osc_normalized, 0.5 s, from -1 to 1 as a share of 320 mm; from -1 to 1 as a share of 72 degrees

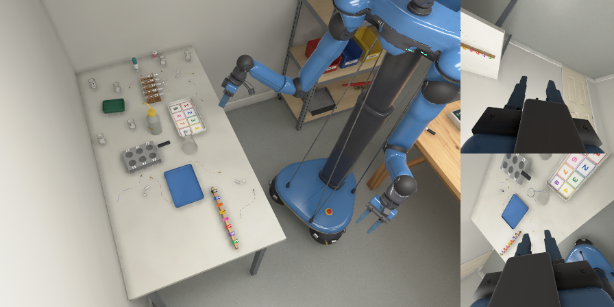R 487 -464 334, 46 -10 -88, -78 -51 -36, 30. L 474 345 324, 57 -2 -82, 2 100 -1, 42. Base. Camera 1218 325 1616, -38 -37 -85, -74 67 3

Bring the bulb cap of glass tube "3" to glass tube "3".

[0.124, -0.017, 0.087, -0.264, 0.054, 0.468, 0.36, 0.001, 0.000, -0.001, 0.000, 0.000, 0.000, 0.11, 0.000, 0.000, 0.000]
